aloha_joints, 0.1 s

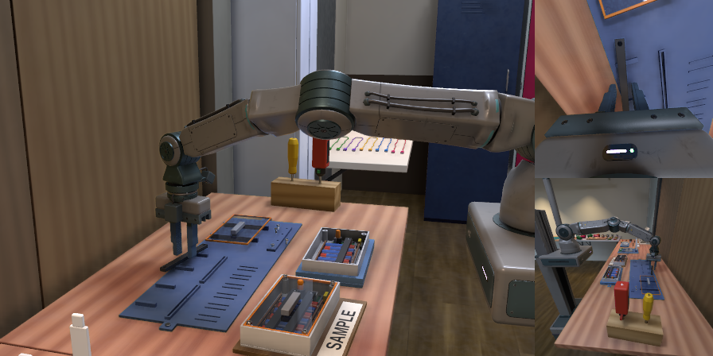R joints -13 80 -50 50 54 68 78, 747 -67 27, 0 -1 -100, -97 25 0, 27. Torso joints 591. Base. Camera 326 1020 470, 21 -95 -24, -98 -21 0
[-0.226, 1.392, -0.878, 0.879, 0.947, 1.186, 1.361, 0.24, 0.591, 0.000, 0.000, 0.000]

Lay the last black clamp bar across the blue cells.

[-0.219, 1.399, -0.873, 0.870, 0.947, 1.187, 1.363, 0.24, 0.591, 0.000, 0.000, 0.000]
